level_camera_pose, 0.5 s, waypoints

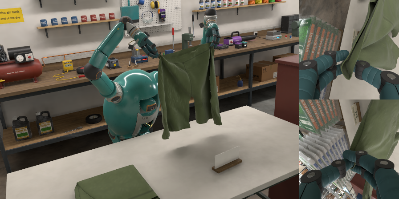R 16 247 1378, 63 69 -36, -21 59 78, 0, tips 0 -1 142, 12 -1 143, -12 8 147. L 327 251 1523, -11 69 -71, -48 59 65, 0, tips 0 4 141, 12 -8 144, -12 -7 144. Base. Camera 781, -3 33 94, 100 8 0
R504562595563569464479559578000t500500500i500500500m500500500 L582563631489569429452559565000t500500500i500500500m500500500 B500500500

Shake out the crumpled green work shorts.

Rt500521486i500486492m500476487 Lt500481488i500518491m500517491
